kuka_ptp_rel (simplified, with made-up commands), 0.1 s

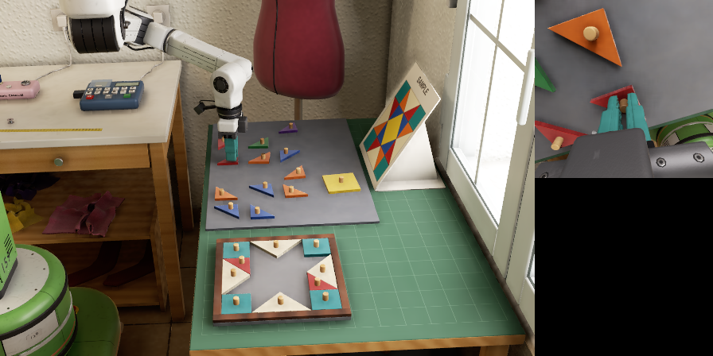R joints -92 75 115 115 -65 -76 -18, 609 174 767, 0 1 -100, -20 -98 0, 11. Torso joints 401. Base. Camera 653 -1467 1652, 3 86 -51, 100 -5 -3

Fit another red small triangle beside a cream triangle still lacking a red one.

PTP_REL {A1 -0.04, A2 0.29, A3 -0.35, A4 0.36, A5 -0.35, A6 -0.28, A7 -0.10}
GRIP(0.5)
